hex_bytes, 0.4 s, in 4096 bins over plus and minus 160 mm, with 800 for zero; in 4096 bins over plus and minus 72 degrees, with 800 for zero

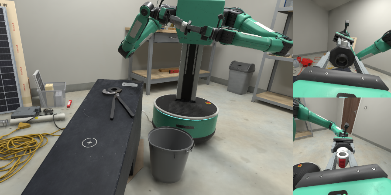R 188 -54 1170, 93 29 -24, -15 -30 -94, 34. L 241 -28 1151, -95 -17 25, 24 9 97, 76. Camera 874, 2 33 94, 100 -6 0

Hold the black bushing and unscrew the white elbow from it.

8027E87FF7D47FB6BDC75800800800800800800691
